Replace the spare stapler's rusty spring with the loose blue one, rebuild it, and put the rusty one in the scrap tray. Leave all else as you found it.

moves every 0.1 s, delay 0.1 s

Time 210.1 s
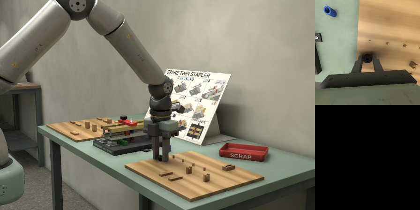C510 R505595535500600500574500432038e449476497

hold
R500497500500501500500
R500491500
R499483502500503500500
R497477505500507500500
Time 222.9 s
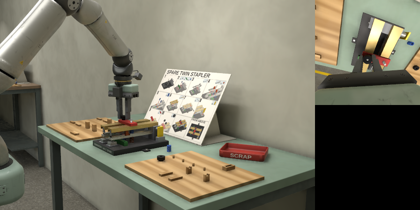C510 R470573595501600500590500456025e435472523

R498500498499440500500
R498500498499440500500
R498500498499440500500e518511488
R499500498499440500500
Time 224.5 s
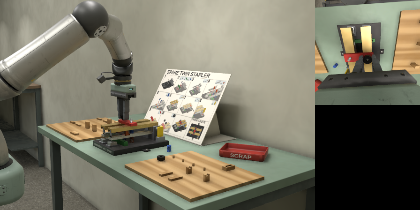C510 R470573594500600500440500580035e456487509

R500500500
hold
R501500500500502500500
R500500500500512500500
R500500500500525500500
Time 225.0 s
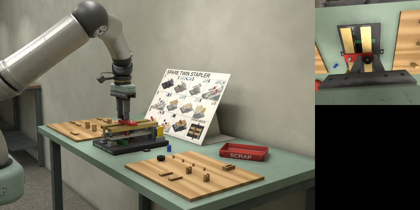C510 R470573594500600500441500581034e456487509

R499500500500541500500e491490505
R500500500500553500500
R500500500500558500500
R500500501500559500500
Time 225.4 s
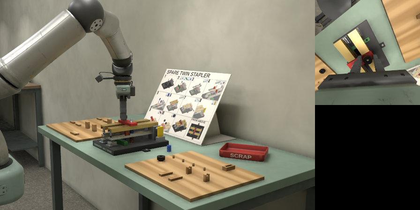C510 R470574594500600500506500600034e450481512

R500500500500559500500
R500499500500559500500e485489509
R500499500500559500500
R501500500500559500500
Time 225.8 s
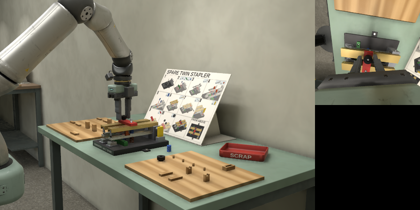C510 R470573594500600500582500557034e443476517

R500500500500558500500
R500500500500558500500
R500500500500559500500e487494510
R500500500500559500500
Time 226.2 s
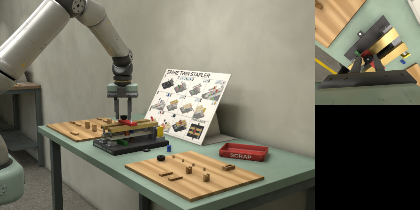C510 R470573594500600500599500483034e438473521

R500500500500559500500
R499499500500559500500
R500500500500558500500
R501500500500558500500
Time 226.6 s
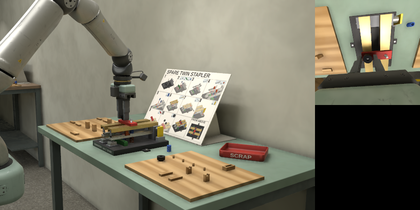C510 R470573594500600500548500412034e431470525

R500500500500559500500e489498509
R500500500500559500500
R500500499500559500500
R500500500500559500500
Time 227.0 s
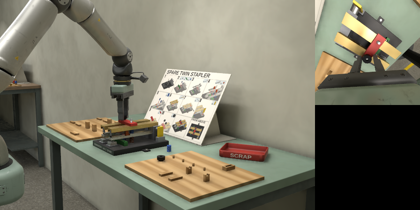C510 R470574594500600500461500408034e426469529

R500500500500559500500
R500500500500559500500
R500500500500558500500
R500500500500556500500e491500508
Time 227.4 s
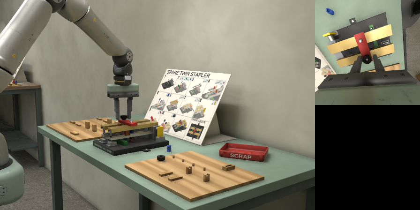C510 R470573594500600500404500473034e420469534

R500500500500546500500
R500500500500534500466
R500500500500518500500
R500500500
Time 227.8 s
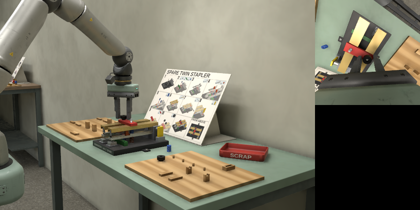C510 R470573594500600500410500544025e416469537

hold
R499500500500498500500
R499500500500488500500
R499500500500474500500
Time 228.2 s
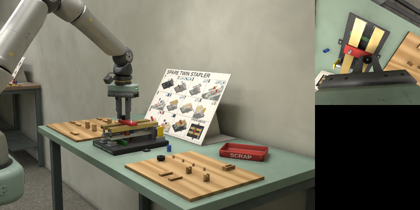C510 R470573594500600500411500545025e416469537

R499500500500458500500
R499500500500446500500
R499500500500441500500
R498500500500440500500e514500488
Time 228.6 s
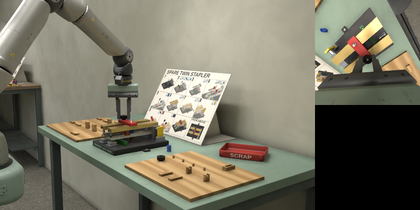C510 R470573594500600500401500489025e420469535

R498500500500440500500
R498500500500439500500
R498500500500439500500
R497500500500440500500
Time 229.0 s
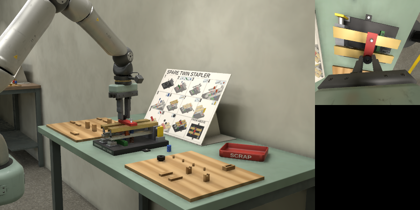C510 R470573594500600500446500416025e425469530

R497500500500440501500
R497500500499440501500e516504488
R497500499499439501500
R497500499500439501500
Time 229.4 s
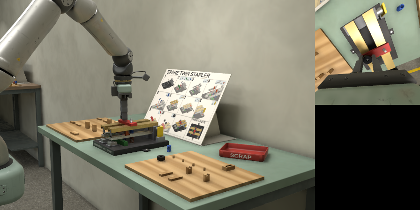C510 R470573594501600500543500410025e432470525

R497500499499440501500
R498500499499440501500
R498500499499440501500
R498500499500440500500e517509487
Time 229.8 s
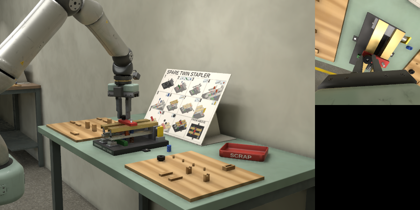C510 R470573594500600500594500466025e437472521

R498500499500440500500
R498500499499439501500
R499500499499440500500
R499500499500440500500
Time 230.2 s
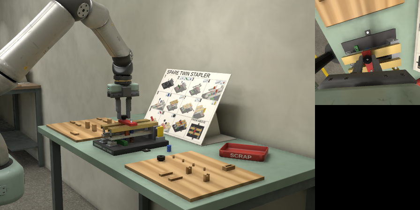C510 R470573594500600500585500553025e444476517

R499500499500440501500
R499500499500440501500e519516488
R499500499500440500500
R499500499500442500500
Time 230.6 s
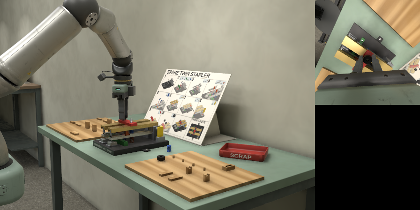C510 R470573594500600500501500600025e452483511

R499500500500452500500
R499500500499466500500
R499500500499481500500
hold
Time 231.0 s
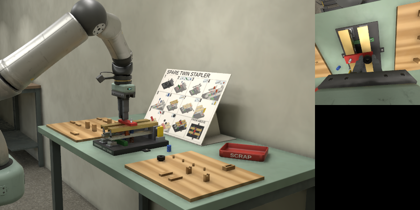C510 R470573594501600500445500584025e456486509

hold
R499500500500499500510
R499500500500499500509
R500500500500502500500
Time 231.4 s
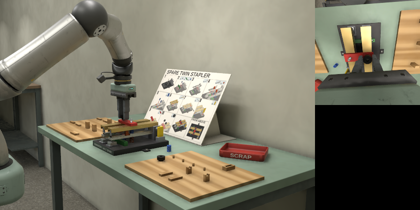C510 R470573594500600500440500580035e456487509

R501500500500513500500e500499501
R500500500500526500500
R500500500500541500500
R500500500500552500500
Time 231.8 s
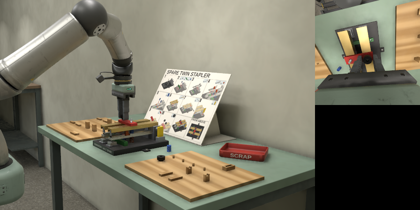C510 R470573594500600500465500594034e454484510

R500500500500557500500
R500500500500559500500e485488509
R500499500500559500500
R500499500500559500500
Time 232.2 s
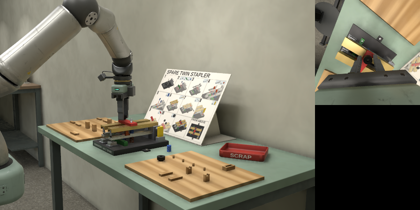C510 R470573594500600500539500592034e448480513

R500499500500559500500
R500500500500559500500
R500500500500559500500e486492510
R500500500500558500500
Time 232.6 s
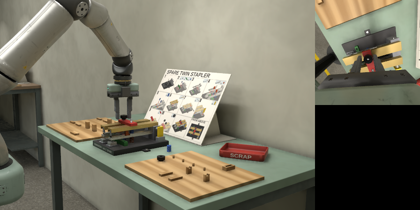C510 R470573594500600500599500516034e439474519

R501500500500558500500
R500500500500559500500
R500500500500559500500
R500500500500559500500e488496509
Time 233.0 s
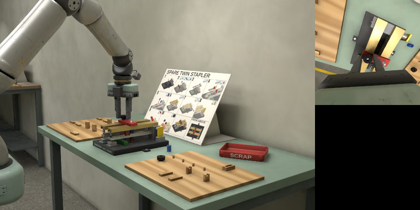C510 R470573594500600500581500442034e434471523

R500500500500559500500
R500500500500559500500
R499500500500558500500
R500500500500558500500
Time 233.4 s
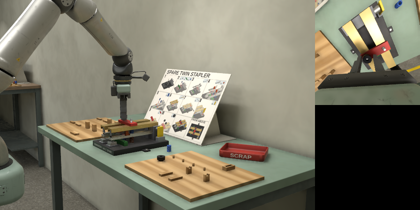C510 R470573594500600500494500400034e427469528

R500500500500559500500
R500500500500559500500
R500500500500559500500e490499508
R500500500500559500500
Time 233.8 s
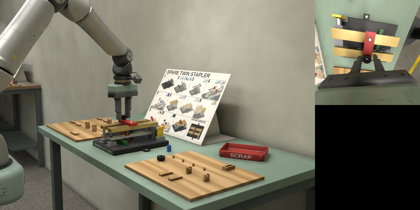C510 R470573594500600500418500442034e422469532

R500500500500559500500
R500500500500556500500
R500500500500546500500
R500500500500533500466
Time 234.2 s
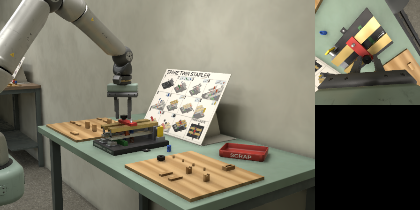C510 R470573594500600500403500524034e417469536

R500500500500518500500
hold
hold
R499500500500498500500
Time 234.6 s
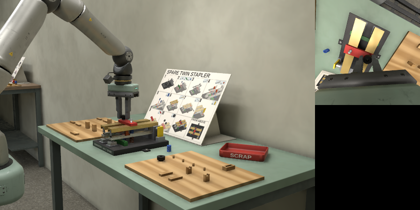C510 R470573594500600500411500546024e416469537

R499500500500487500500
R499500500500474500500
R499500500500459500500e510500492
R499500500499446500500
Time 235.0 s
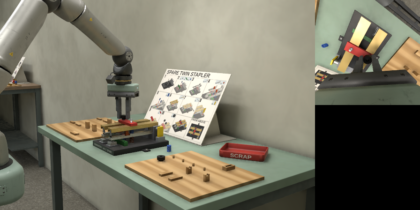C510 R470573594500600500404500528024e417468536

R499500501500441500500
R498500501500440500500
R498500500500440500500
R498500500500440500500e514501488
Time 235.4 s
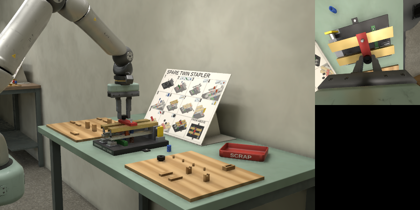C510 R470573594500600500422500438024e423469531

R498500500500440500500
R497500500500440501500
R497500500499440501500
R497500500499440500500
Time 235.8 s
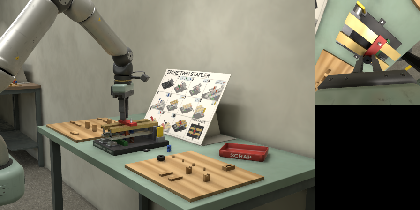C510 R470573594500600500488500401024e428469528

R497500499500440501500
R497500499499439501500e517505488
R497500499499439500500
R497500499499440501500
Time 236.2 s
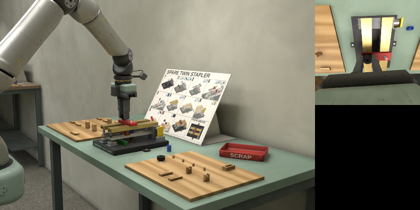C510 R470573594501600500570500429024e433471523

R498500498499440501500
R498500498499440500500
R498500498499440500500e517510488
R498500498499440500500
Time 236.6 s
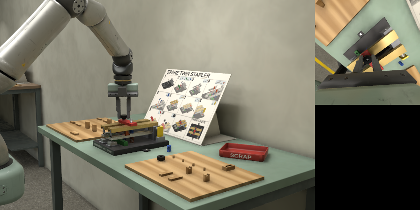C510 R470573595500600500598500522024e442475518

R499500498499440500500
R499500499499440500500
R499500499499440500500
R499500499500440500500e518515489
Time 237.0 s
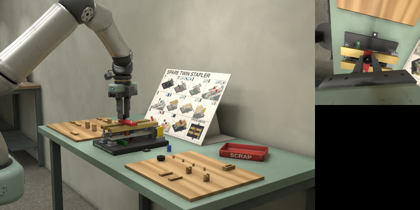C510 R470573594500600500544500590024e448480513

R499500499500441500500
R499500499500443500500
R499500500500453500500
R499500500499466500500
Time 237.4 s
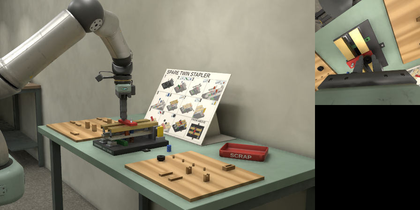C510 R470573594501600500469500595024e454484510

R499500500500481500500
hold
hold
R499500500500499500510
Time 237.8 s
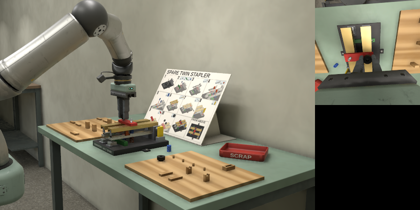C510 R470573594500600500441500580024e456487509

hold
hold
hold
R501500500500502500500
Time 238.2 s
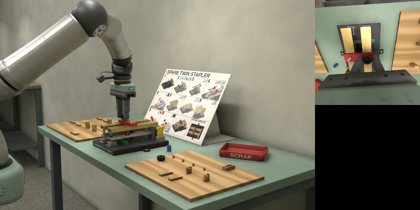C510 R470573594500600500440500580034e456487509

R501500500500513500500
R500500500500526500500e496496503
R499500500500541500500
R500500500500553500500
